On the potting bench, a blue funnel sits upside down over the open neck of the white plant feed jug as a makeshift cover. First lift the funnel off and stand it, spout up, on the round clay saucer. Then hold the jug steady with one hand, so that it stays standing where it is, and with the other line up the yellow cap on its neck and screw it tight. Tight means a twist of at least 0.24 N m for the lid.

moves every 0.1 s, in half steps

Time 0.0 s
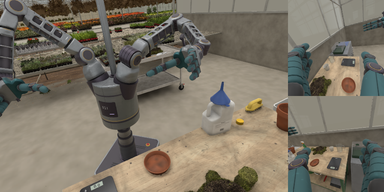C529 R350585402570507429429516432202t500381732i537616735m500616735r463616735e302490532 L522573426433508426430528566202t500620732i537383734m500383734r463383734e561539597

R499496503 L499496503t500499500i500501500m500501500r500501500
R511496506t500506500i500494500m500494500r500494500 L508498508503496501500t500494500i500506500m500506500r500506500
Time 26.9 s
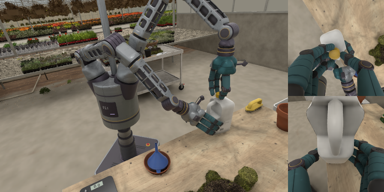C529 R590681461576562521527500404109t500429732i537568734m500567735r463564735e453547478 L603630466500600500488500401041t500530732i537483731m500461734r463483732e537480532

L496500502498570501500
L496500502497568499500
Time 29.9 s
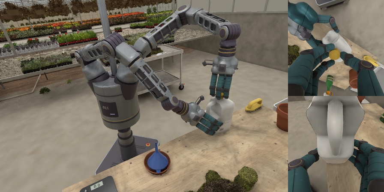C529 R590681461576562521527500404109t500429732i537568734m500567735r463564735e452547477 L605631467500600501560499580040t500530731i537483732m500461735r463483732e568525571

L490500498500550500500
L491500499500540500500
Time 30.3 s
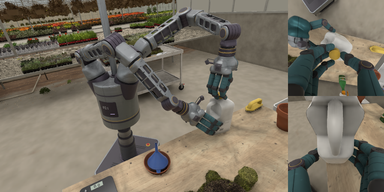C529 R590681461576562521527500404109t500429732i537568734m500567735r463564735e452547477 L605631467500600500580500560040t500530731i537483732m500461735r463483732e570529572

L491500499500532500500
L491498499500532500500
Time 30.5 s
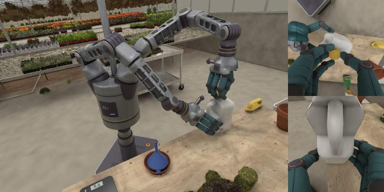C529 R590681461576562521527500404109t500429732i537568734m500567735r463564735e452547477 L605631467500600501586500550040t500530731i537483732m500461735r463483732e571530572

L491498499500532500500
L491500499500530500500
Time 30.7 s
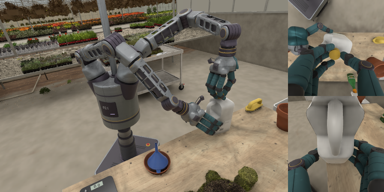C529 R590681461576562521527500404109t500429732i537568734m500567735r463564735e452547477 L605631467500600501591500540040t500530731i537483732m500461735r463483732e571531572

L491500499500530500500
L491498499499532498500
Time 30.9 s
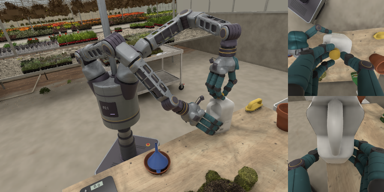C529 R590681461576562521527500404109t500429732i537568734m500567735r463564735e452547477 L605631466500600501594500533040t500530731i537483732m500461735r463483732e572532572

L491498499499532498500
L491498499500532500500
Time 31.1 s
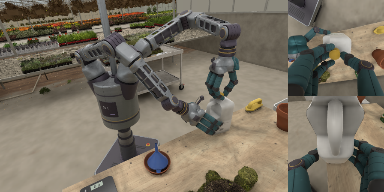C529 R590681461576562521527500404109t500429732i537568734m500567735r463564735e452547477 L605631466500600501598500520041t500530732i537483732m500461735r463483732e572533572

L491498499500532500500
L491498499500530500500
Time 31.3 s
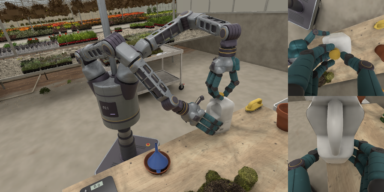C529 R590681461576562521527500404109t500429732i537568734m500567735r463564735e452547477 L605631466500600501599500511040t500530732i537483732m500461735r463483732e572534572

L492498501500530500500
L492500501500532500500
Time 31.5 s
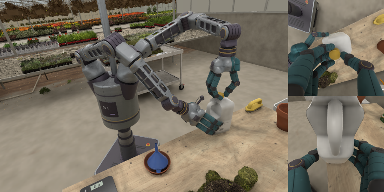C529 R590681461576562521527500404109t500429732i537568734m500567735r463564735e452547477 L605631466500600501600500498040t500530732i537483732m500462735r463483732e573535572

L491498499499532498500
L491498499499532498500
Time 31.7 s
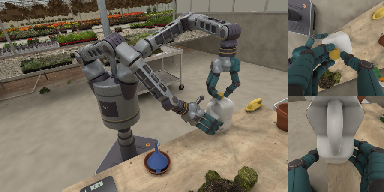C529 R590681461576562521527500404109t500429732i537568734m500566735r463564735e452547477 L605631466500600501599500488040t500530732i537483732m500462735r463483732e573536572

L491498499500532500500
L491498499500534500500
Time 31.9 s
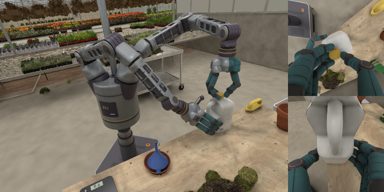C529 R590681461576562521526500404109t500429732i537568734m500566735r463563735e452547477 L605631466500600501597500477040t500530732i537483732m500462735r463483732e573537572

L491498499500534500500
L490498502497530499500
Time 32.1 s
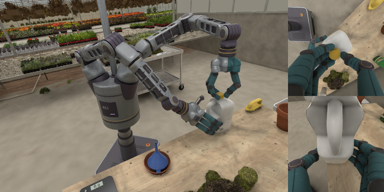C529 R590681461576562521526500404109t500429732i537568734m500566735r463563735e452546477 L605631466500600501594500467040t500530732i537483732m500462735r463483732e574538572

L492498501498522501500
L492498501500516500500
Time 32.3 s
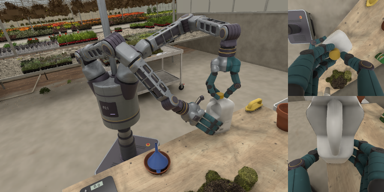C529 R590681461576562521526500403109t500429732i537568734m500566735r463563735e452546477 L605631466500600500592500462041t500530732i537483732m500461735r463483732e574539573

L491500499500514500500
R498496501500500500500 L496496502500498500500
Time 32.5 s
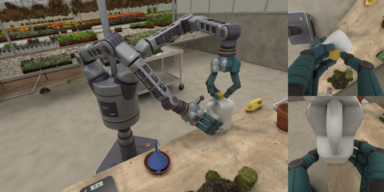C529 R590681461576562520526500403109t500429732i537568734m500566734r463563735e452546477 L605631466500600500591500459041t500530732i537483732m500461735r463483732e574540573

R499496503
L497496503
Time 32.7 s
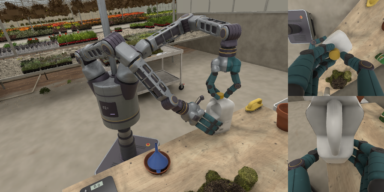C529 R590681461576562520525500403109t500429732i537567734m500566735r463563735e452546477 L605631466500600501593501463041t500530732i537483732m500461735r463483732e574539573

Rt500518498i500491500m500489499
hold
Rt500511499i500495500m500493499r500494499 Lt500490497m500510498
R497496503t500502500i500499500m500499500r500499500 L495494504t500498500m500502500
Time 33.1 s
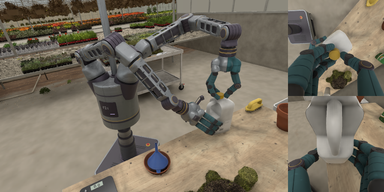C529 R590681461576562520525500403110t500428732i537567734m500566734r463563735e452546477 L605631466499600501593501462041t500530732i537483732m500461735r463483732e574539573

Rt500499500i500501500m500501500r500501500 Lt500501500i500499500m500499500r500499500
Rt500499500i500502500m500502500r500502500 Lt500501500i500498500m500498500r500498500
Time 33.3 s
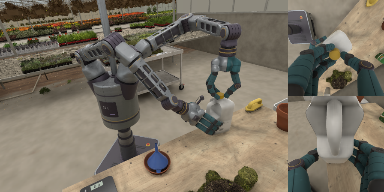C529 R590681461576562520525500403112t500427732i537569734m500567734r463564735e452546477 L605631466500600501593501462044t500532732i537482732m500460735r463483732e574539573

Rt500498500i500502500m500502500r500502500 Lt500501499i500497500r500497500
Rt500498500i500503500m500503500r500503500 L498496501t500502499i500496500m500497500r500496500
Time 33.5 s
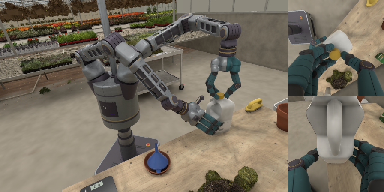C529 R590681461576562520526500403114t500426732i537570734m500569734r463565735e452546477 L605631466500600501592500462046t500533732i537481732m500459735r463481732e574539573

R494494500t500492500i500507500m500509500r500511500 L498490501t500507499i500488501m500493499r500487501
R481490497t500488500i500512500m500513500r500516500 L498476501t500514499i500479502m500489499r500479502
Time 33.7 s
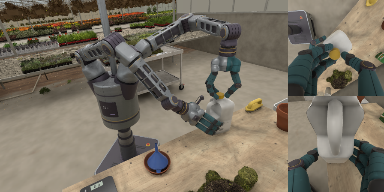C529 R589681461576562520526500403122t500423732i537574734m500573735r463571735e452546477 L605630466500600501592501462053t500536731i537474733m500455735r463474732e574539573

R464484491t500487500i500513500m500514500r500517500 L497458503t500517500i500476502m500485499r500476502
R445476486t500492500 L493440505t500514500i500480501m500488500r500480502e495484498
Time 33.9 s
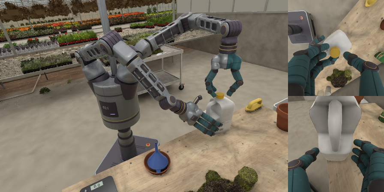C529 R587680460576562520526500403136t500416732i537580735m500580735r463580735e449544476 L605627466500600500592501462068t500544731i537462734m500449735r463462733e573537573

R434472482r500505500 L483428511m500494500e490480502
R432470483 L467426520i500494500m500499500e483474511
